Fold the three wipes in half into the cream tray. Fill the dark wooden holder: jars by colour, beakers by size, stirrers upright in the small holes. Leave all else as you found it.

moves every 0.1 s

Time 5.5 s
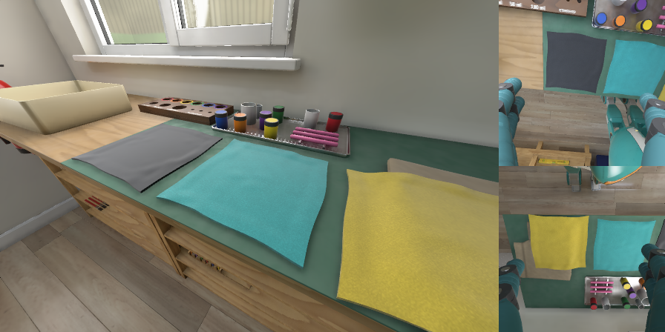C535 R533456265500600500408500538126t500425646i512574647m488574647e595431243 L450455354500600500593500463126t500575645i512426647m488426647e412429299 E524535

hold
hold
hold
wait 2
R500501501500499500500t500506500i500494500m500494500 L501501499500499500500t500493500i500507500m500507500
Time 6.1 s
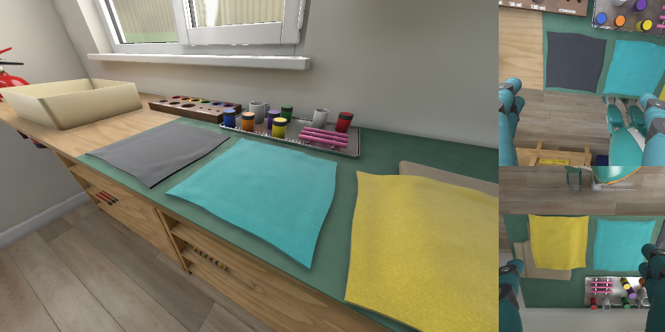C535 R533454265500600500410500544126t500425646i512574647m488574647e595429239 L457453359500600500590500457126t500575645i512426647m488426647e415427306 E525535

R499504502500497500500t500512500i500488500m500488500e501497497 L502503498500498500500t500488500i500512500m500512500
R498507504500496500500e501497497 L503507497500496500500t500488500i500512500m500512500e496498498
R498509506500494500500t500510499i500490499m500490499e500499499 L504510495500494500500t500490500i500511500m500511500e494498497
R497514508500492500500t500507500i500489500m500489500e500500500 L507514493500492500500t500493500i500511500m500511500e493498497
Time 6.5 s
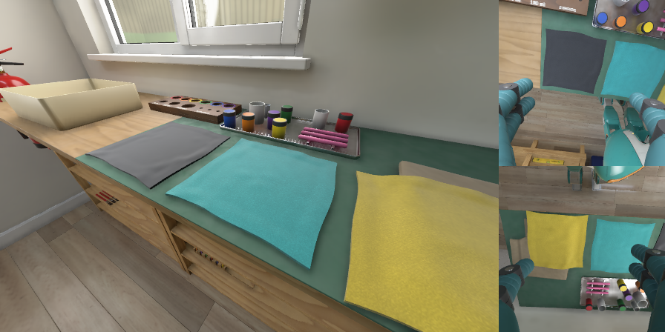C535 R533457266500600500408500538107t500437646i512561647m488561647e595428238 L458456357500600500593500463106t500562646i512439647m488439647e414427305 E525535

R496517510500490500500t500506500i500489500m500489500e500499500 L509517492500490500500t500495500i500511500m500511500e493498496
R497519511500488500500t500505500i500488500m500488500e500500501 L509519491500488500500t500495500i500511500m500511500
R496519512501487500500t500506500i500489500m500489500e499501502 L510519490500487500500t500494500i500511500m500511500
R496520512500487500500t500507500i500488500m500488500e498507506 L510522489500487500500t500493500i500511500m500511500
